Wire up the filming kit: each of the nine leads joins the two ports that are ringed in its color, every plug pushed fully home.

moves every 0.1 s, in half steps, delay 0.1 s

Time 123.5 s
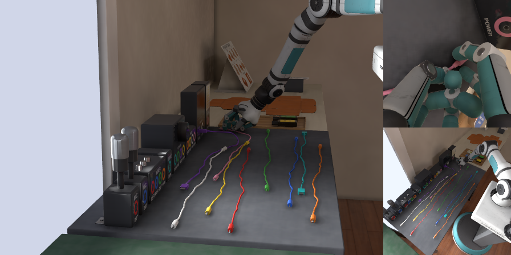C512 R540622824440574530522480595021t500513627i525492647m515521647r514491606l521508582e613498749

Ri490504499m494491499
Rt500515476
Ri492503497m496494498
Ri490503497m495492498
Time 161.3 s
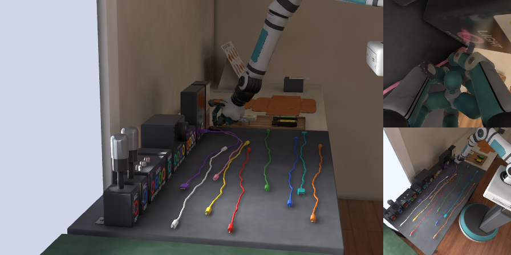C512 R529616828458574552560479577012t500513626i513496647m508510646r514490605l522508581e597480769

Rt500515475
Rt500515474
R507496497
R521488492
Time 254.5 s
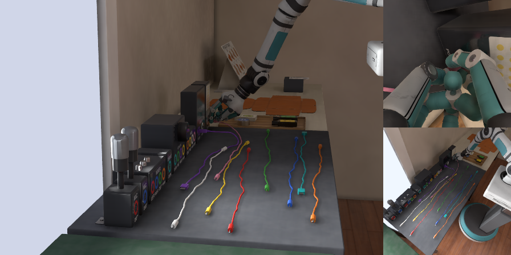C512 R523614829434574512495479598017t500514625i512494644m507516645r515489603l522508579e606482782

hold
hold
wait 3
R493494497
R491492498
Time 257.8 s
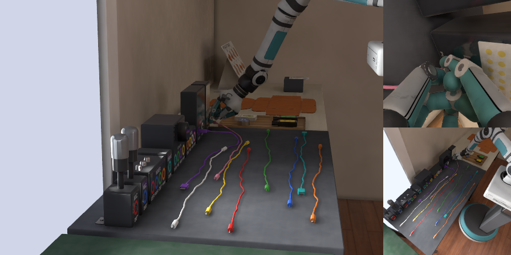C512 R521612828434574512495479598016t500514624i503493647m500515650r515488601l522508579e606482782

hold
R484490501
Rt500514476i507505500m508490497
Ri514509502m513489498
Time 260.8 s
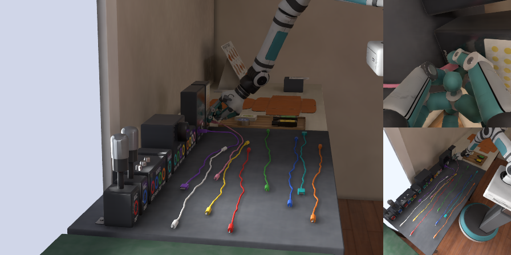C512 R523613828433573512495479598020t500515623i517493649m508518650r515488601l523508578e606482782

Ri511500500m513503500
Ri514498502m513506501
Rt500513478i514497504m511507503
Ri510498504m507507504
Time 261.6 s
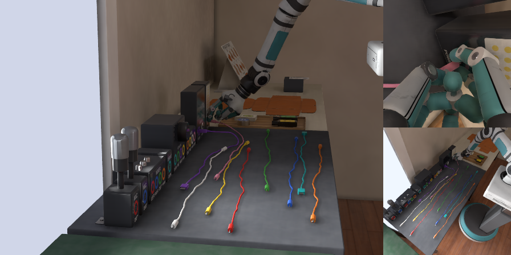C512 R523613828433573512495479598022t500515623i519492649m509519649r515488601l523508578e606482782

R522470498
R537470503i501501501m499501500
R547476509i500500499m501500498
R547482513i501500498m503501498
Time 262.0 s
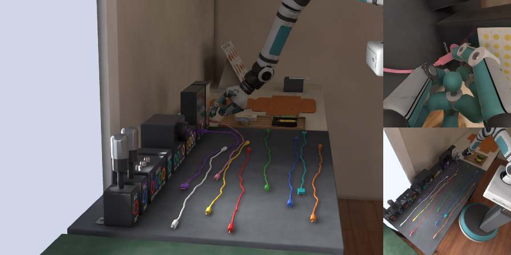C512 R528608828433573512495479598023t500515623i523492650m511521651r515488601l523508578e609476783

R541488513i503499498m504501498
R524492508i502500498m503501498
Rm502500498
Ri501500499
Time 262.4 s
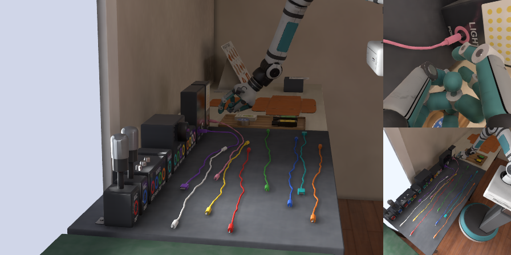C512 R535606831433573512495479598024t500515623i524492648m514521647r515488601l523508578e613473785

hold
R500498498
R493504493499502496500
R485508487499506492500
R478514482498510490500
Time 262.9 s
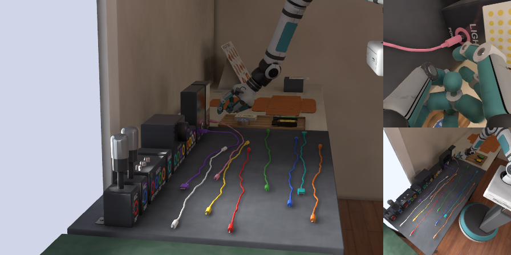C512 R533607830435575513496480598025t500515623i525492647m515521647r516488600l523508578e611473784

R478516480498510488500
R481518483498508490500
R484518491499506494500
R491520496
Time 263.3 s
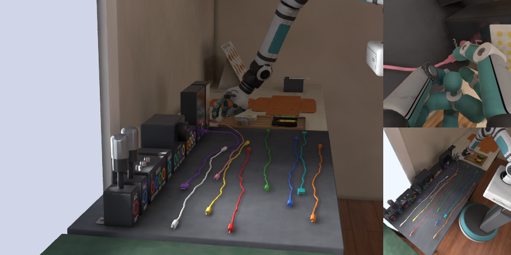C512 R529611827441579515500481598025t500516622i525492647m515521647r516487600l523508578e607475781

R496518499
R498510498
hold
hold
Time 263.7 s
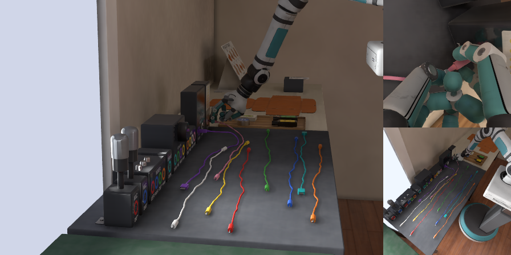C512 R528615827442580516501481598025t500516622i525492647m515521647r516487600l523508578e606479780

hold
Ri494502500m497495500
hold
hold
Rm498497500
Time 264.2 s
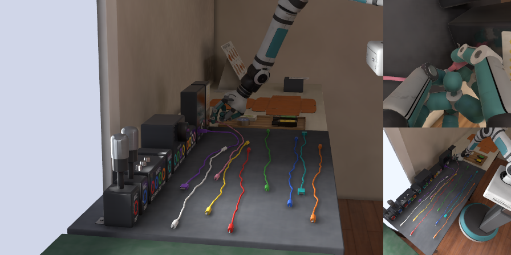C512 R528615827442580516501481598023t500516623i521493647m513518647r516488600l523508578e606479780

Ri498501499m497496499
Ri497501498m497495498
Ri496501497m497494497
Ri496502497m498494497
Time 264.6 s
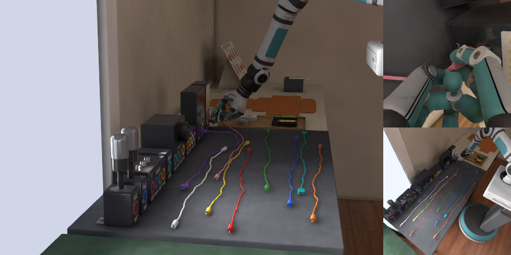C512 R528615827442580516501481598021t500516622i519493647m511517647r516487600l523508578e606478780

Rm498494497
Ri497503499m499494497
hold
hold
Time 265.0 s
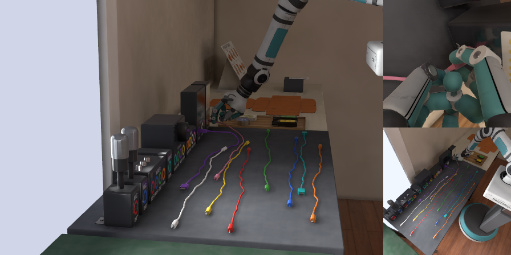C512 R528615827442580516501481598021t500516623i519493646m511516646r516487600l523508578e606479780

R502498500
R498496502501500504500
R496496503
R496494503503500506500
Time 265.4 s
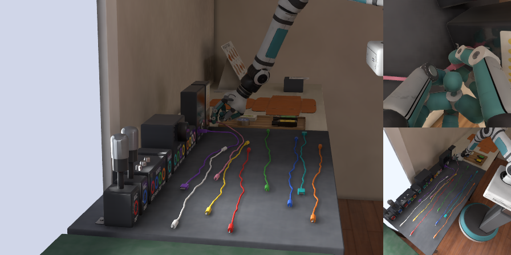C512 R528615827440579516501481598020t500516622i518493646m510515646r516487600l523508578e606479781

R496494503503500506500
R497494505
R496494503500500502500
Ri507504502m506504503
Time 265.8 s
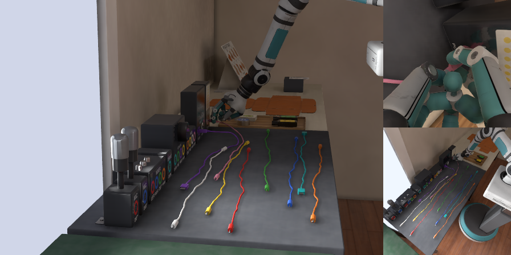C512 R527614828439577517502480598019t500516623i515492645m508514645r516487600l523508578e606479781

R500496500500500502500i511506504m510506505
Ri514508504m513508506
Ri510506503m508504503
Ri503502500m498499499
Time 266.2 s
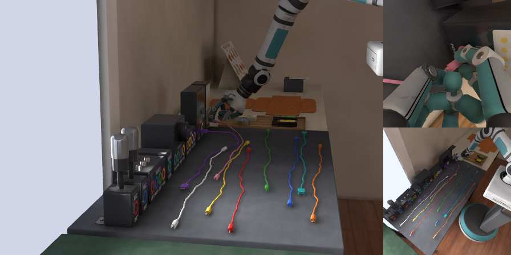C512 R526614828438577517502480598027t500516622i527498649m519520650r516487600l523508578e606479781

Rt500512478i508492498m499503497
Ri506484498m498503497
Ri502489497m500503498
Ri496498498
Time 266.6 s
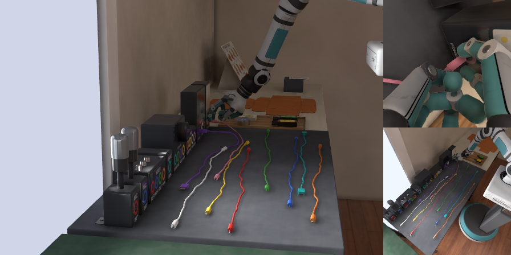C512 R527614828438577517502480598027t500516622i533488648m517522647r516487600l523508577e606479781

Ri495504500
Ri496504500
hold
hold
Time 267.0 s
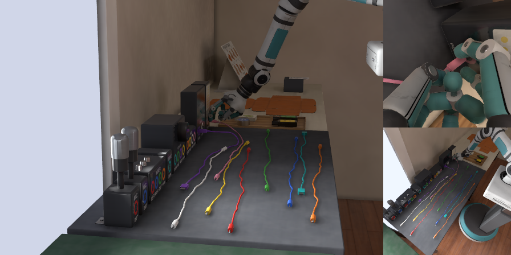C512 R527614828438577517502480598027t500516622i528490647m517523647r516487600l523508577e606479781

Ri499501500
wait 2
R504502497500498498500
R507506497499494496500
R508508499499492496500
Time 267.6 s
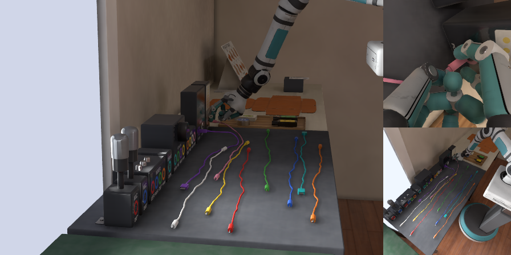C512 R527615828439578515500480598027t500516622i527491646m517523647r516487600l523508577e606480781

R508506499499494496500
R506504499
hold
hold
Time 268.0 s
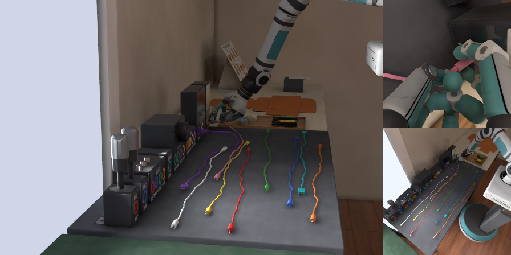C512 R528616828440579513497481598027t500516621i527491646m517523647r516487600l523508577e606480782

hold
Ri490503501m494492501
hold
Ri490504500m493491500
Ri494502499
Ri493503498m495493497
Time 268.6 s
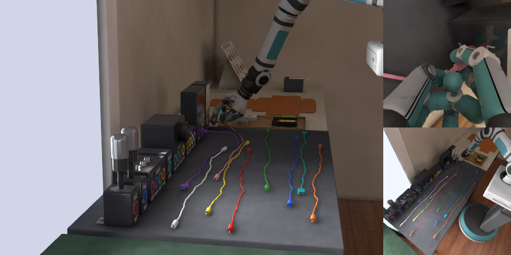C512 R528616828440579513497481598022t500516622i519493648m512517648r516487599l523508577e606481782

Ri491504496m495491496
Ri490505495m495490495
Ri493506495m498491495
Ri496508496m503492496
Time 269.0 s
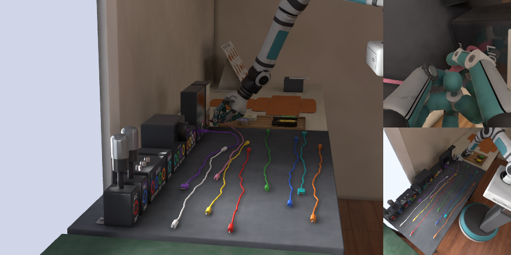C512 R528616828440579513497481598018t500516621i513493646m506512646r516487599l523508577e606481782

Ri500510497m507494498
hold
hold
hold
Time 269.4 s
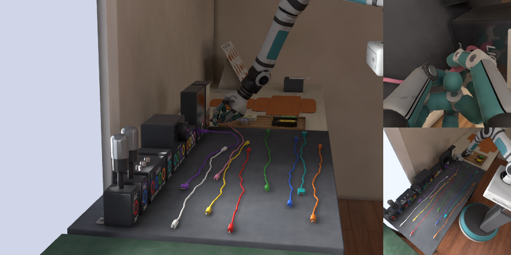C512 R528616828440579513497481598019t500516621i514495646m508513645r516487599l523508577e606481782

R500496498
R498494500
R496494501
R496494501
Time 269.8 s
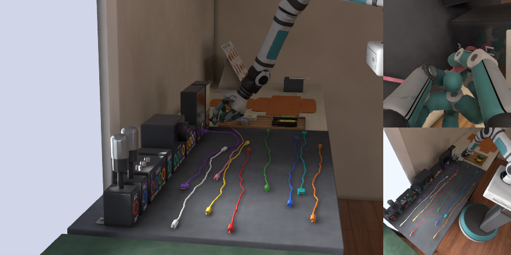C512 R528616828440579513497481598019t500516622i515495646m509513646r516487599l523508577e606480782

R494492501
R492492501
hold
R494494501
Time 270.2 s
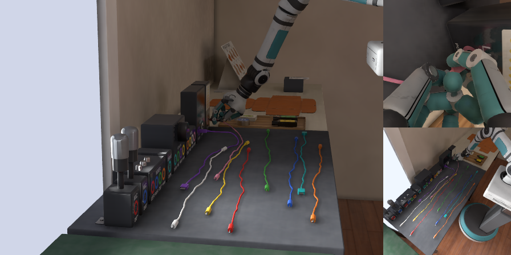C512 R527615828440579513497481598018t500517621i513495645m507513645r516487599l523508577e606480782

hold
hold
hold
R492492500
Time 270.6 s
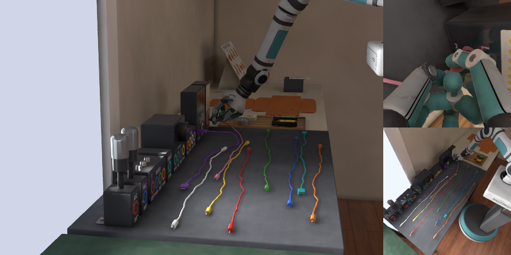C512 R527615828440579513497481598018t500516621i512494644m507512645r516487599l523508577e606480782

R490492500
R494494499
R496494501i502497502m499503502
R498494500
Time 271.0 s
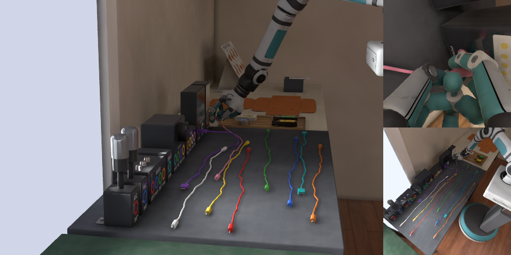C512 R525614828440579513497481598018t500517621i513498644m510510645r516487599l523508577e606480781

hold
hold
hold
hold
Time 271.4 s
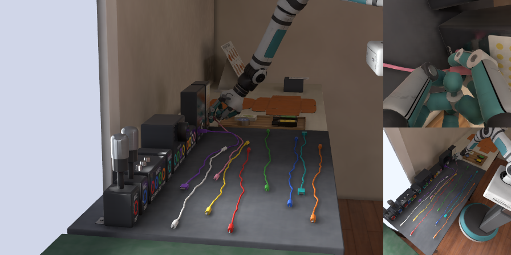C512 R524614829440579513497481598020t500517621i515496646m509513647r516487599l523508577e606480781

hold
R511500494500506498500
R520502490500512498500
R530502488500518498500
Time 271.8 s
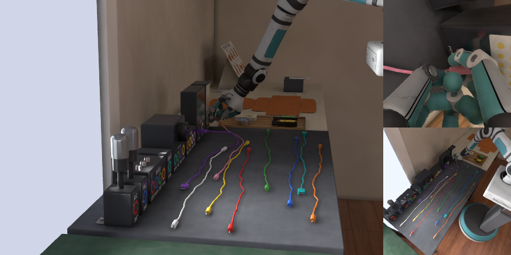C512 R526614828441579515500481598020t500517621i515496646m509513647r516487599l523508577e605479781

R534506485499520496500
R528514489499516496500
R519520492500510498500
R509522496500506498500
